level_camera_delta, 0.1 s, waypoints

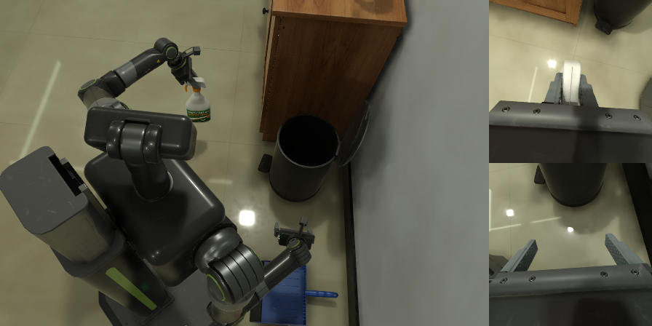R 236 1389 456, 7 76 64, 99 4 -15, 110. L -138 1224 992, 46 89 3, 8 0 -100, 24. Camera 1649, 4 89 46, 100 -4 0

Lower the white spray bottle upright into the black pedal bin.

R500500499500500500500 L577439471500504499476
